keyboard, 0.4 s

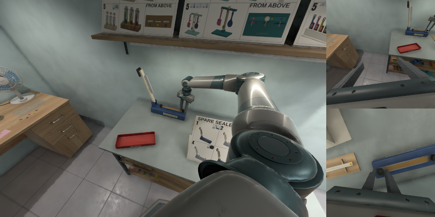R 171 637 664, 0 100 0, -72 0 69, 32. L -594 390 79, 8 64 77, 100 -9 -4, 128. Base. Head -36 43. Camera 733, 0 68 73, 100 0 0

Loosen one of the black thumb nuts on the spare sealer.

R> d1 e34
